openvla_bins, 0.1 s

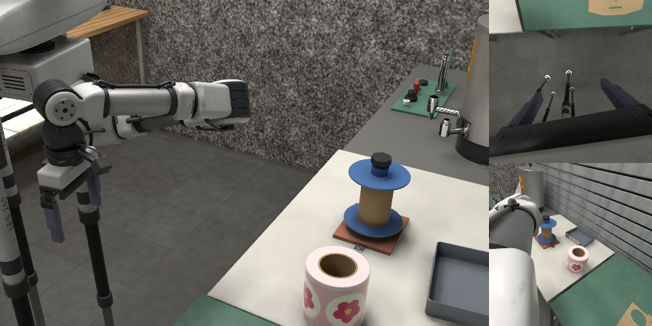R -304 97 1023, 0 87 49, -32 46 -83, 110. Base. Camera 867, 0 -87 -49

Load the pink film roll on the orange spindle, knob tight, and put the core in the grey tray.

128 123 125 128 128 128 255 128 128 128
